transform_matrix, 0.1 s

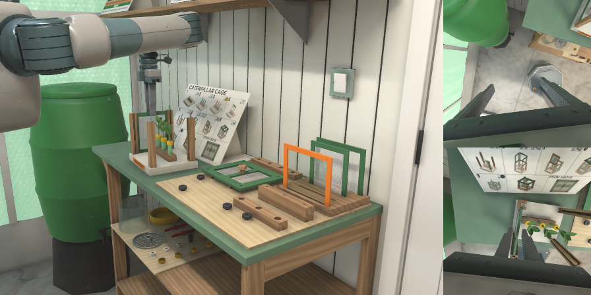R 664 -2 187, 0 0 -100, -48 -88 0, 26. L 397 420 338, 0 0 -100, 0 -100 0, 128. Base. Camera -484 -1012 456, 83 50 -26, 52 -86 0
right matrix: 0.878 -0.478 0.000 0.664 -0.478 -0.878 -0.004 -0.002 0.002 0.003 -1.000 0.187; gripper: 0.026
left matrix: 1.000 0.000 -0.002 0.397 0.000 -1.000 -0.001 0.420 -0.002 0.001 -1.000 0.338; gripper: 0.128
base: 0.000 0.000 0.000

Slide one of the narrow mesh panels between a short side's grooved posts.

left matrix: 1.000 0.000 -0.001 0.397 0.000 -1.000 0.000 0.420 -0.001 0.000 -1.000 0.338
